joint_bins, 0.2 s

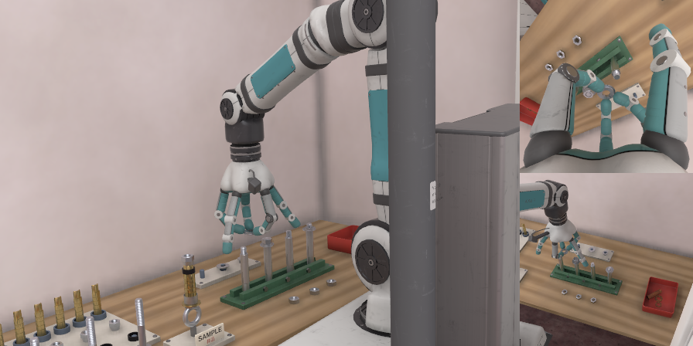R joints 12 -5 123 0 62 -8, 437 -80 953, 0 -1 -100, 100 -7 0, 22, tips 0 -19 133, 90 -29 145, 11 15 133, -12 15 133, -97 -31 142. Torso joints 538. Camera -417 850 1337, 65 -73 -20, -76 -65 -5

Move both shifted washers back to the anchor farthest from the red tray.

120 129 131 128 124 136 11 128 128 128 128 128 128 128 128 128 128 128 128 128 128 128 128
